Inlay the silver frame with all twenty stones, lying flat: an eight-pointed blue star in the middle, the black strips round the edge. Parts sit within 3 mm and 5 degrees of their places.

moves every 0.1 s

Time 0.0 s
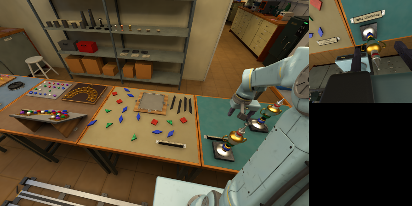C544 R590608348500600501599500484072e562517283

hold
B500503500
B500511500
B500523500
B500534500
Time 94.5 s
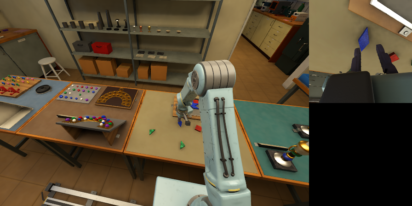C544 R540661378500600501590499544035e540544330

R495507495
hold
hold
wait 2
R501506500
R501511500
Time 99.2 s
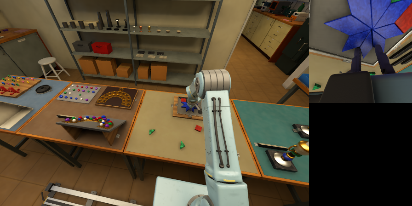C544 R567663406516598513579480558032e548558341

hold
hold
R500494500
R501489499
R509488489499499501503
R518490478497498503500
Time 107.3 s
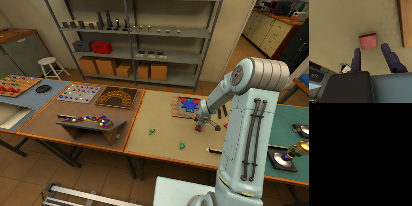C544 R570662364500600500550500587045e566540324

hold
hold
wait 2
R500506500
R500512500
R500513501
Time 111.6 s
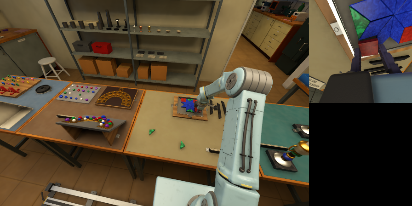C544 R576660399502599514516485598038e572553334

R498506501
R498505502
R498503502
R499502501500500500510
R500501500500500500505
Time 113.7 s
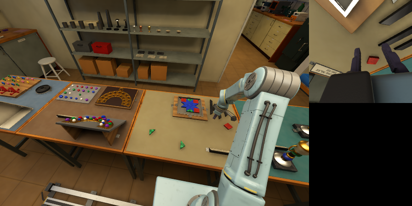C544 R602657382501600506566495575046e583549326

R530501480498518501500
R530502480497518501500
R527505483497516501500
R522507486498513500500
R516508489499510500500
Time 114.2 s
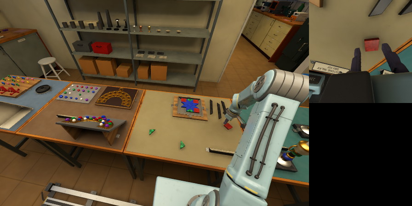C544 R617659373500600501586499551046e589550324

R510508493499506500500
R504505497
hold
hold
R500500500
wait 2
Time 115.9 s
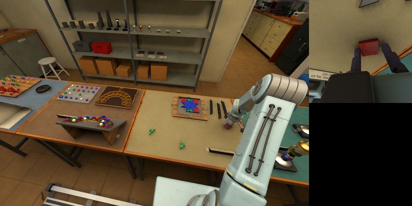C544 R620667371500600500589500546046e593555327

R500500500500500500460
R500500500500500500461
hold
hold
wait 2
R500494500
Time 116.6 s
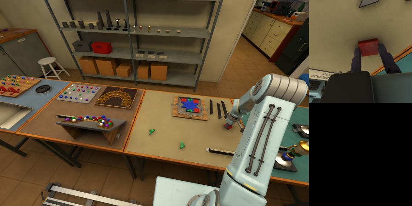C544 R620667371500600500589500546038e592555327

R498488501500501500500
R490481505500503500500
R480479511500505499500
R469481517500507498500
R460486521499510498500
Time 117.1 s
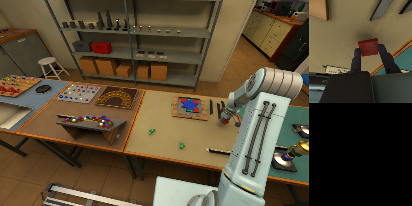C544 R610658377502600501592498538038e584549326

R456492523499511498500
R455496523500511497500e458500516
R455499523500511497500
R454500524500511497500
R456500523500511498500
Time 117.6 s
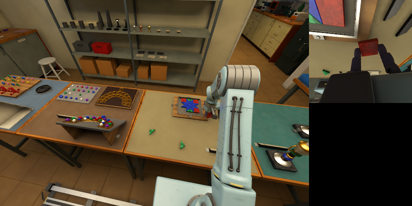C544 R585656389506600499598494518038e562550334

R456500523501511498500
R455500523501511497500
R455500524501512497500
R456500523501511498500
R457501522501511498500
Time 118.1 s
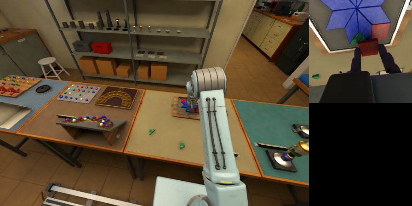C544 R561656401510599499599490496038e543555339

R461502520501510498500
R467503517500508498500
R477503513500505498500
R485503508501503499500
R494502503501502500500
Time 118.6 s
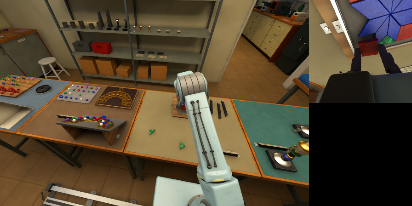C544 R547658408513599499598487484038e531562342

R499501501
hold
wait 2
R500503500
R500507500500500499500
R500508500
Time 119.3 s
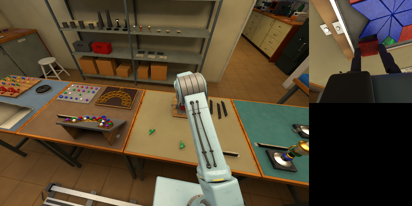C544 R547659408513599499598487484038e531564342

R500507500
R502505501
R503504502
R502504502
R500503501500500500510
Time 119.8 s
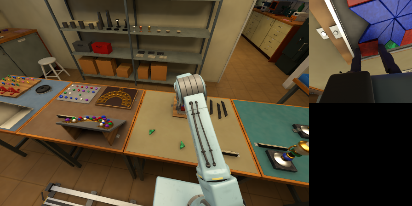C544 R548662409513599499598486484038e531566344

R500502500500500500505
hold
hold
hold
hold
R500494500
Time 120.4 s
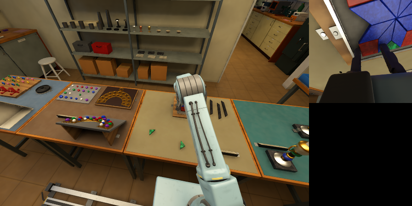C544 R548663409513599499598486484043e531566344

R500489498500500500491
R498488486500500501500
R495490473500501502500
R493493461501501502500
R493497454501501502500
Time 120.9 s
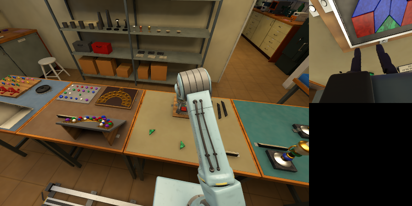C544 R546658399511599499598489483034e531556337

R493499451500502503500
R492499451500502503500
R491499451500501503500
R492499451500501503500
R493500451500502503500
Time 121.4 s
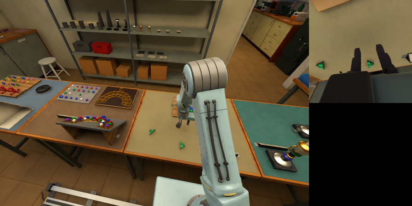C544 R542658369505600500598495480034e531541325

R492500451500502503500
R492500452500501503500
R492501452500501503500
R494504457500501502500
R495508466500501502500
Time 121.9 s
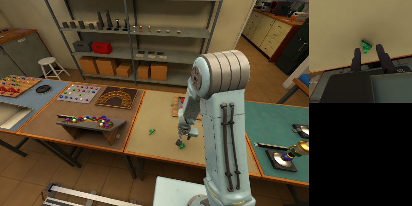C544 R538659344501600501597500477034e535533315

R496510478
R498509488
hold
R500502499
hold
hold
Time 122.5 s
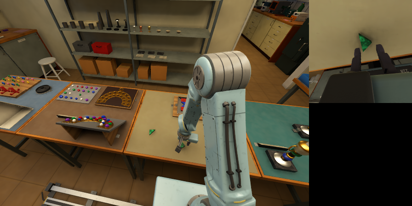C544 R537662339500600500597500477034e536533316

hold
R500506500
R499512500
R500513500
R500510500
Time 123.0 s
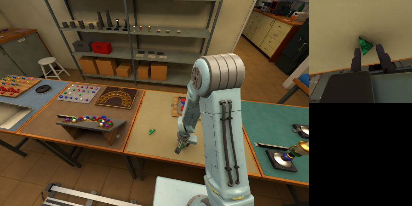C544 R537666339500600500597500477034e537536320

R501506500
R502504500
hold
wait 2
R500500500500500500466
hold
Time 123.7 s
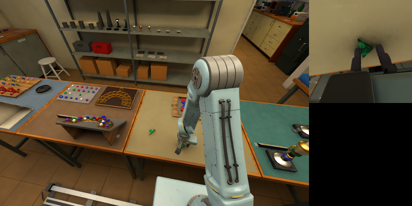C544 R538668339500600500597500477034e537538322

hold
hold
hold
hold
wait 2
R500494500
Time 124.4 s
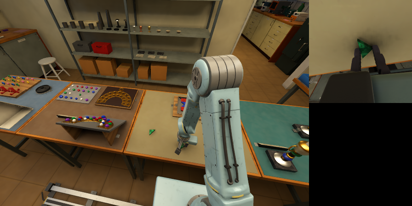C544 R538668339500600500597500477026e537538322

R500487502
R501481510
R503478522499500499500
R505481535499499497500e484498493
R506485545500499496500e484506503
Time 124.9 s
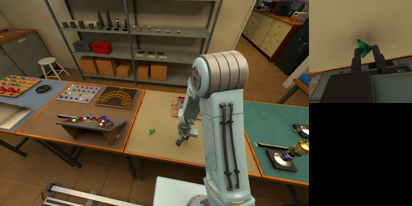C544 R539658348501600500597499478026e533533316

R507492550500499497500e488512512
R508497550500499497500e492517519
R507500550500499497500
R507500551499498496500
R507500551499498496500
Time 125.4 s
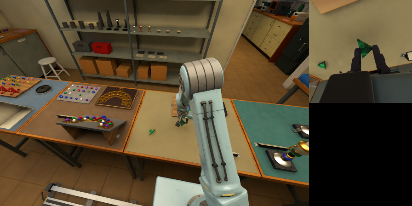C544 R542656376508600498598492480026e529543326

R507501550500499497500
R507501550500499497500
R508501550500499497500
R507501550500499497500
R507501550500499496500
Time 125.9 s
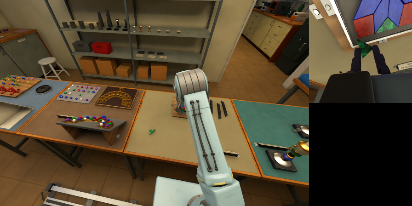C544 R546656403514599498597486482026e529559339

R506502545500499497500
R505503537500499498500
R504503526500499498500
R502503516
R500502507
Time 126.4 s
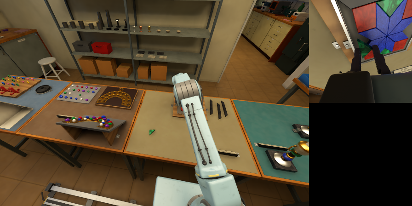C544 R548657420518598497597481484026e531575348

hold
R500500500
hold
hold
hold
R500503500
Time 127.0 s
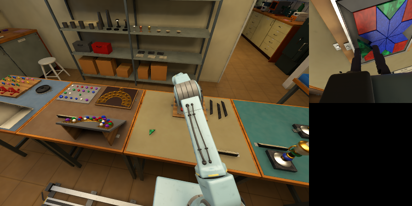C544 R548658421518598497597482484026e531575348

R500506501500499500500
R501508501
R501507500
R502505499
R503504499
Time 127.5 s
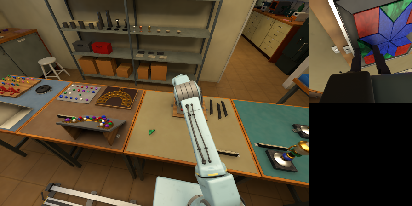C544 R549661421518598497597482485026e532577349

R503504500
R501503500500500500510
R500502500500500500506
hold
hold
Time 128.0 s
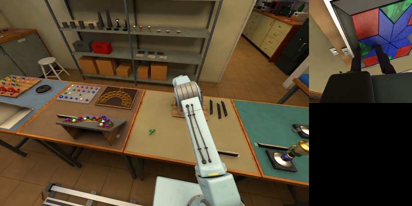C544 R550663421518598497597482485032e532578349

hold
hold
R499493500
R497487497500501500500
R486487487501504501500
R474491477502507502500
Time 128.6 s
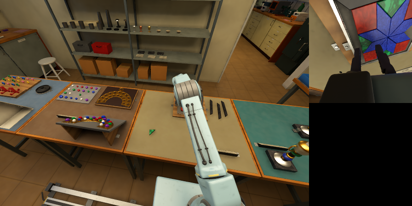C544 R547659419518598497597482482032e530573347

R464495468502509503500
R460498464502511503500
R458499463502512503500
R458499463502512504500e472479476
R459500464502511504500e474481476
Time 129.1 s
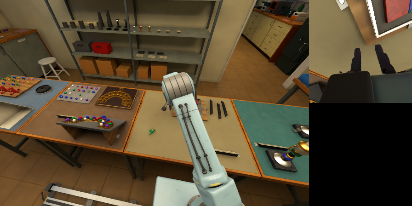C544 R526657400511599499592490462032e517559335

R459500463501511503500
R458499462501511503500
R458500463501511504500
R458500463501511504500
R460501464501511503500
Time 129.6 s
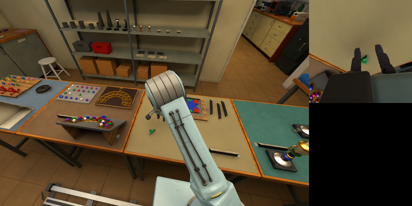C544 R506658381504600500584496445032e505550321

R463503467501511503500
R468507472500509503500
R478510481500506503500
R488510489
R496506496500501500500
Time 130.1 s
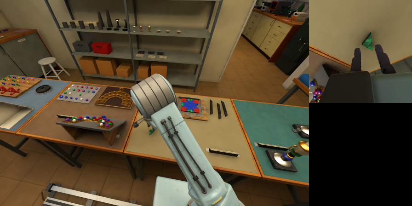C544 R489661366499600501574501433032e497549314

R499502499
R500500500
hold
hold
R500506500500500501500
R499511499
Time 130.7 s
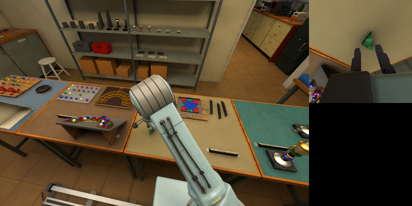C544 R489662366499600501574501432032e497549314

R500513499
R500511499
R501507500
R501503499
hold
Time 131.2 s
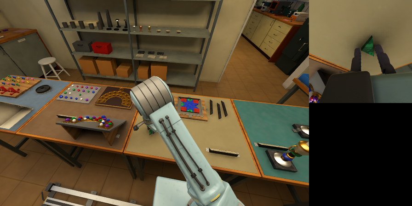C544 R489667365499600501574501432032e496552316

hold
R500500500500500500468
hold
hold
hold
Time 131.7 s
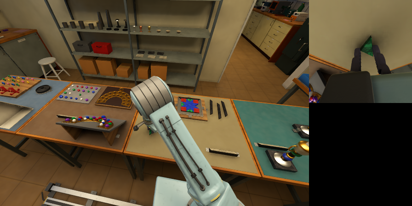C544 R489668365499600501573501432026e496552316

hold
hold
R500494501
R502486502
R512478507500498501500
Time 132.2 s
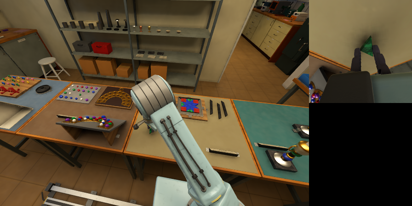C544 R490663366499600501574501433026e497550315

R523475513500495501500
R535478520500493502500
R542485523500492503500
R547492526501492503500
R547498526501492503500
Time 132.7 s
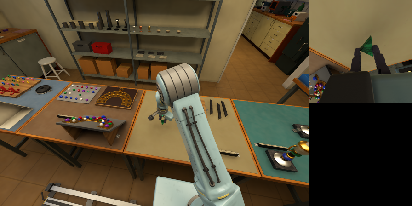C544 R511655378494600501582505443026e513545321

R546500527501491503500
R547500527501491503500
R547500526501491503500e534509518
R547500526502491503500
R548501527502492503500
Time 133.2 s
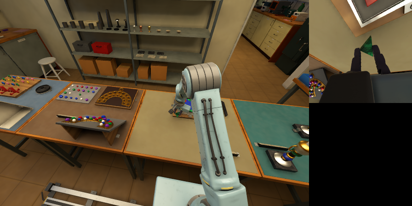C544 R537655392488599502590511458026e533548332

R547500526502492502500
R547500527502491502500
R547501527502491503500
R547501527502492503500
R546500526502492503500
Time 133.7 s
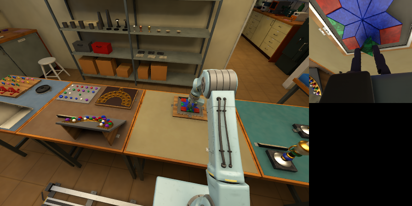C544 R562655407483599503595517474026e553557340

R542501524502492502500
R537503521502493502500
R527504515502496502500
R517503509501497501500
R507502504
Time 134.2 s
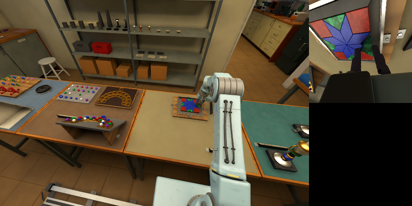C544 R577656416480598504597520484026e567568345

hold
R500500500
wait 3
R501503500500500499500
R501506500500501498500
R500508500500501498500
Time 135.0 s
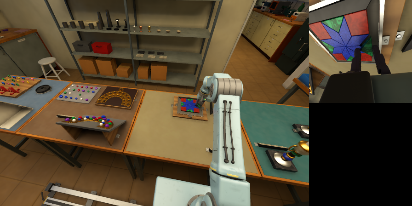C544 R578657416482598504597519484026e567569346

R499507500
R498505500
R497504501
R498503501
R499503500500500500510
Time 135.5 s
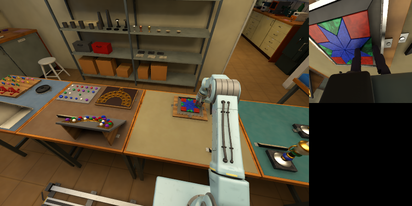C544 R577660416483598504597518483026e566571347

R500501500500500500505
hold
hold
hold
R498500500
R496500501
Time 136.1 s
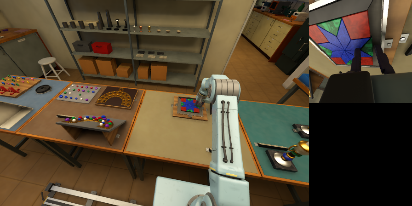C544 R577661416483598504597518483031e566571347

R496500501
hold
hold
R500494500
R503489500500500499492
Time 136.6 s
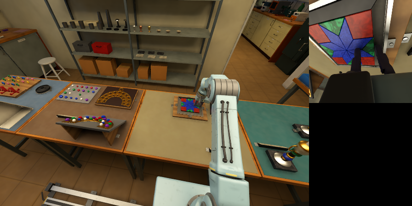C544 R576660417482598504597518483031e565571347

R517488500499502497500
R533492500498504495500
R546497500498505494500
R551500501498505492500
R550505501498506492500
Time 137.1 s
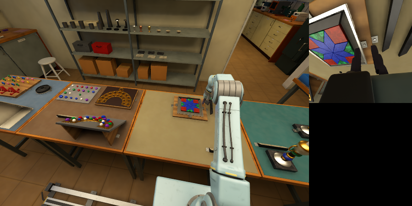C544 R591656417491600502597510477023e570573347

R540509501498505494500
R527510500499503496500
R514510500500501497500
R506506500
R502502500
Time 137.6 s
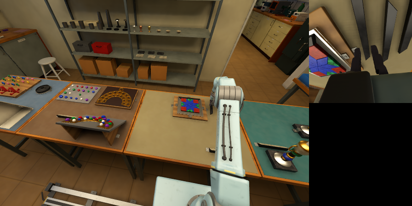C544 R607661417500600500596500471023e575580349

hold
hold
hold
hold
R500506500
R500512500
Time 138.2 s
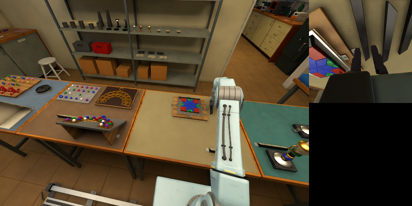C544 R607662417500600501596500471023e575581349

R500513500
R500510500
R501507500500501500500
R501504500
R501501499
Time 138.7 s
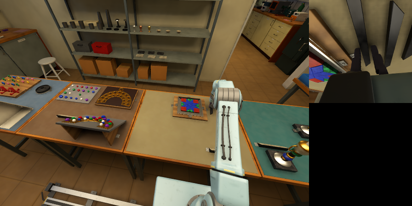C544 R607667417500600500596500471023e575584350

R501500499500500500477
R500500500
hold
hold
hold
hold
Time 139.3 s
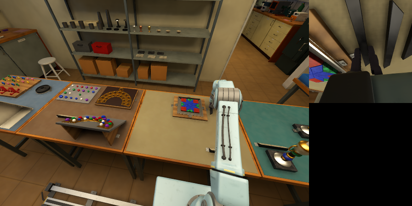C544 R607667417500600500596500471016e576584350

R500494500
R497487500
R487481501500499500500
R475478501500498499500
R462481501500498498500
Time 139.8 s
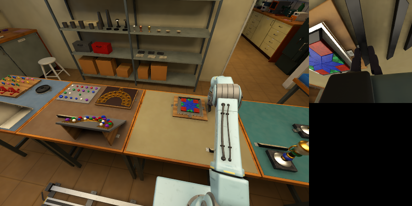C544 R600658417500600501596500472016e571578348

R452485502500497498500
R447492502499497498500
R448497502499497498500
R447500502499497498500e463493499
R448500502500497498500e463495499
